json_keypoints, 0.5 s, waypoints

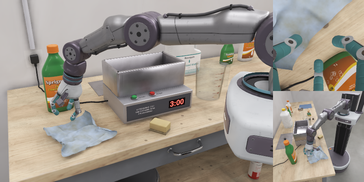R 645 -62 56, 33 -4 -94, 90 -29 32, 46, tips 0 -33 124, 25 14 123, -24 14 123. Camera 165 571 461, 31 -86 -40, -94 -34 -1
{"arm": {"points": [606.2, -58.0, 169.2, 615.5, -52.7, 45.2, 675.1, -72.0, 66.5], "thumb": [0.0, -32.6, 123.6], "index": [24.7, 14.3, 123.3], "middle": [-24.4, 14.1, 123.4]}}

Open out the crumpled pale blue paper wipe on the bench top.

{"arm": {"points": [609.7, -62.8, 167.7, 628.8, -58.5, 46.7, 672.5, -76.1, 63.3], "thumb": [0.0, -27.0, 123.3], "index": [22.7, 13.5, 123.0], "middle": [-23.1, 13.2, 123.1]}}
